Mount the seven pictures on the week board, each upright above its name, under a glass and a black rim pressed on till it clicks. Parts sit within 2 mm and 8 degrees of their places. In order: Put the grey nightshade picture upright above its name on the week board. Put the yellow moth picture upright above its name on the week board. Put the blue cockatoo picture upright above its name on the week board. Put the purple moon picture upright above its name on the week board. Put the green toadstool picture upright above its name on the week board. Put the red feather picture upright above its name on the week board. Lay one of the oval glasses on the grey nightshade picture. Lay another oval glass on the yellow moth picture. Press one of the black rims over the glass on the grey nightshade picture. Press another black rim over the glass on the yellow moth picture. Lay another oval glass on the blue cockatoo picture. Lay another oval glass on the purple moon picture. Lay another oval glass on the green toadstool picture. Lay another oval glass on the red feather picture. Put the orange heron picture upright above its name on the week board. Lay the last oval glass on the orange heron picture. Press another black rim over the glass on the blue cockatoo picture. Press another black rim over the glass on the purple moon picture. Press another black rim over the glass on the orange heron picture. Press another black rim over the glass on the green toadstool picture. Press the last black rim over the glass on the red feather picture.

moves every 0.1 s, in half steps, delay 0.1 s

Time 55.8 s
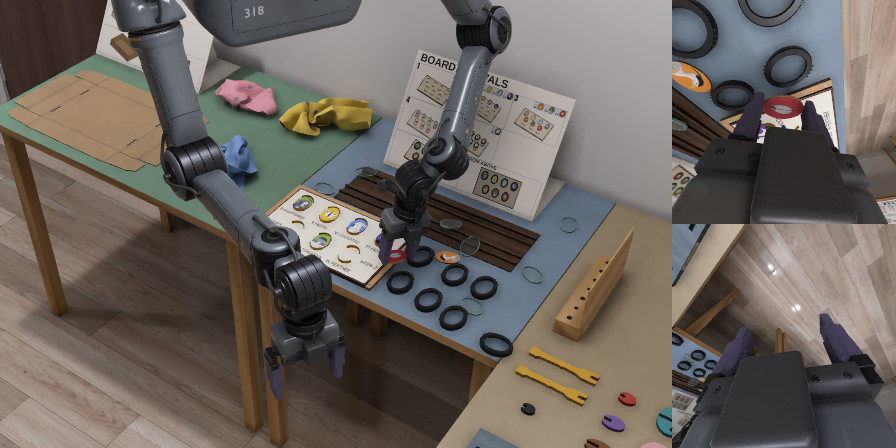C539 R489782490500600500410500457094e440731566 L530830619486599505411490455054e576721674

L442518510506460491500e452522504
L463520506504474495500e471514496
L482520502502488496500
L494512502
L498506501500500500500
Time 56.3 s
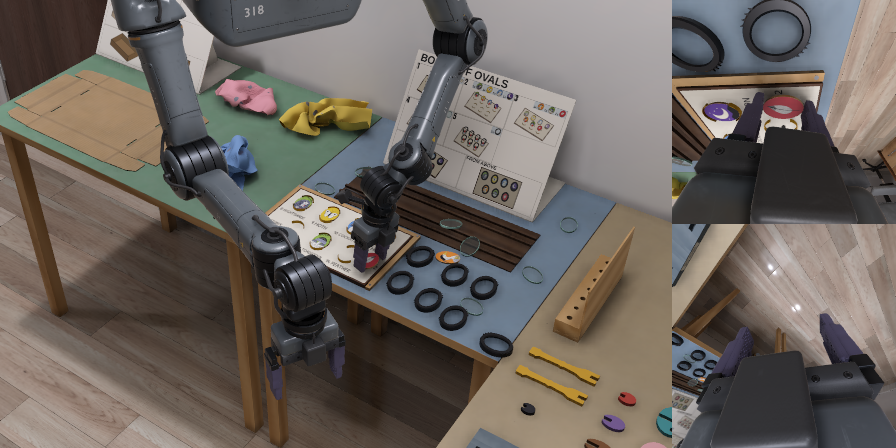C539 R489782490500600500410500457094e440730566 L518835621491599507427498432054e565726675

hold
hold
hold
L500502500494500494500
L499506498488500489500
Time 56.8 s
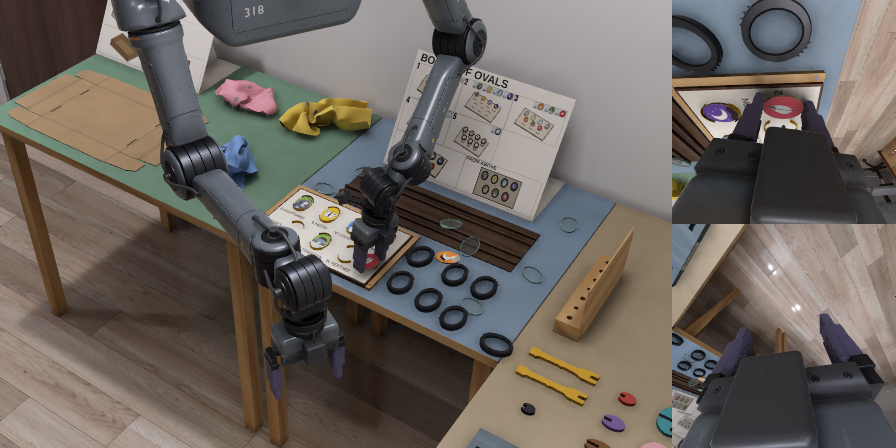C539 R489782490500600500410500457094e440730566 L518835621492599506427498432054e564727675

L498506501489500491500
L498506501493500493500
L500510500
L500512500
L499508498
